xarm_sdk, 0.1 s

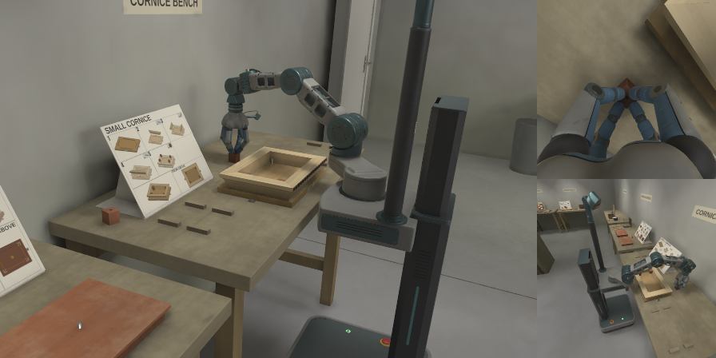R 656 -249 56, 0 -1 -100, 3 100 -1, 18, tips 0 -17 158, 19 0 157, 0 20 158, -19 0 157. Base. Camera -207 1495 642, 35 -87 -34, -92 -39 5
arm.set_servo_cartesian([656.4, -248.6, 55.9, -179.7, -0.1, 178.5])
arm.set_gripper_position(94)
arm.move_thumb(0.0, -17.1, 157.7)
arm.move_index(18.9, 0.0, 157.3)
arm.move_middle(0.0, 19.6, 157.9)
arm.move_ring(-18.9, 0.0, 157.3)
base.move(0.0, 0.0, 0.0)

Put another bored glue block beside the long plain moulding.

arm.set_servo_cartesian([656.3, -248.6, 53.2, -179.7, -0.2, 178.6])
arm.set_gripper_position(6)
arm.move_thumb(0.0, -14.9, 157.5)
arm.move_index(16.2, 0.0, 157.2)
arm.move_middle(0.0, 15.8, 157.7)
arm.move_ring(-14.2, 0.0, 157.3)
